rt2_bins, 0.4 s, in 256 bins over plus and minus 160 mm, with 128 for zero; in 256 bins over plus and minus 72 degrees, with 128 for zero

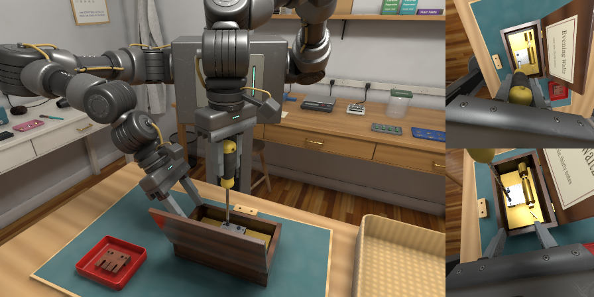R 524 -88 82, 22 54 -81, 93 -37 0, 60. L 542 -8 209, 1 0 -100, 67 -74 0, 32. Camera 1002 -7 488, -88 -2 -47, -1 100 -1

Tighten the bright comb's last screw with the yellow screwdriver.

0 128 128 128 128 128 128 117 128 129 138 128 128 140 254
